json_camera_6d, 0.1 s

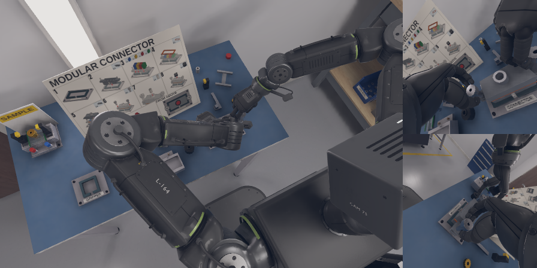R 142 -70 855, -3 34 94, -84 50 -21, 30, tips 12 18 105, 20 60 105, 5 61 106, -8 34 56, -18 33 50. L 23 -19 832, -3 35 94, 56 78 -28, 30, tips 13 -18 104, 20 -61 105, 6 -60 105, -8 -34 55, -18 -33 50. Base. Camera 1711, 4 -35 -94
{"right": {"position": [0.142, -0.070, 0.855], "rotation": [0.540, 0.796, -0.274, -0.841, 0.498, -0.210], "gripper": 0.030, "thumb": [0.012, 0.018, 0.105], "index": [0.020, 0.060, 0.105], "middle": [0.005, 0.061, 0.106], "ring": [-0.008, 0.034, 0.056], "little": [-0.018, 0.033, 0.050]}, "left": {"position": [0.023, -0.019, 0.832], "rotation": [0.831, -0.512, 0.218, 0.555, 0.785, -0.275], "gripper": 0.030, "thumb": [0.013, -0.018, 0.104], "index": [0.020, -0.061, 0.105], "middle": [0.006, -0.060, 0.105], "ring": [-0.008, -0.034, 0.055], "little": [-0.018, -0.033, 0.050]}, "base": [0.000, 0.000, 0.000]}

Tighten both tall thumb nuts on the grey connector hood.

{"right": {"position": [0.141, -0.069, 0.855], "rotation": [0.893, 0.433, -0.122, -0.448, 0.831, -0.329], "gripper": 0.022, "thumb": [0.012, 0.023, 0.105], "index": [0.020, 0.057, 0.106], "middle": [0.005, 0.056, 0.106], "ring": [-0.008, 0.034, 0.056], "little": [-0.018, 0.033, 0.049]}, "left": {"position": [0.022, -0.019, 0.831], "rotation": [0.447, -0.832, 0.330, 0.894, 0.431, -0.123], "gripper": 0.023, "thumb": [0.013, -0.023, 0.104], "index": [0.020, -0.058, 0.105], "middle": [0.006, -0.056, 0.105], "ring": [-0.008, -0.034, 0.055], "little": [-0.018, -0.033, 0.051]}, "base": [0.000, 0.000, 0.000]}
